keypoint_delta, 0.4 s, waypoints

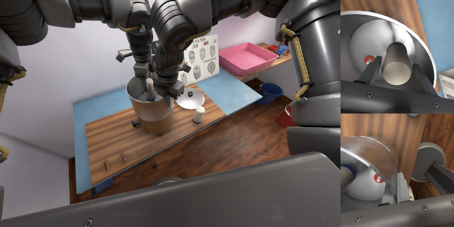R -7 366 324, 1 100 0, 77 0 -63, 3. L -104 349 426, 0 100 0, 14 0 99, 61. Base. Camera 607, 0 81 59, 100 0 0

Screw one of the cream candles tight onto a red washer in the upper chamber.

R501499500501499497494499503 L500500499430501477569501525 B500500500
